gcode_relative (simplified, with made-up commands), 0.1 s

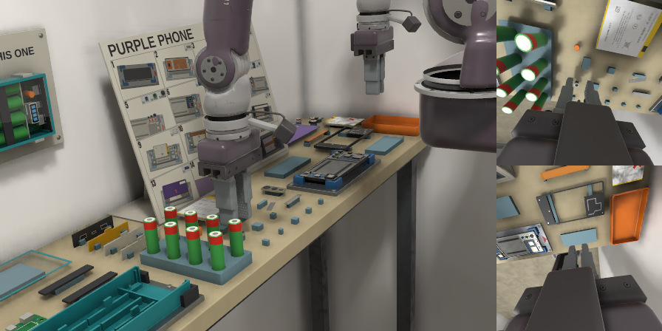R 370 -256 127, -1 0 -100, 0 -100 0, 12. L 376 261 40, 0 -1 -100, 1 -100 1, 25. Base. Camera -137 954 394, 54 -78 -31, -83 -55 -7

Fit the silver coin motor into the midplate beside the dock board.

T2 G91 G1 X0.0 Y0.7 Z-0.3
